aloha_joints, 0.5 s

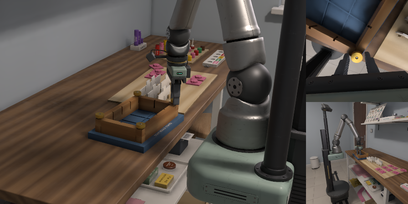R joints 28 19 -12 133 7 30 -76, 319 -232 83, -1 0 -100, 50 -87 0, 36. Torso joints 502. Base. Camera -169 1185 639, 35 -87 -36, -92 -38 4
[0.496, 0.325, -0.213, 2.313, 0.127, 0.517, -1.330, 0.33, 0.502, 0.000, 0.000, 0.000]

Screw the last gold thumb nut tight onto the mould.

[0.625, 0.318, -0.071, 2.314, 0.033, 0.510, -1.827, 0.19, 0.502, 0.000, 0.000, 0.000]
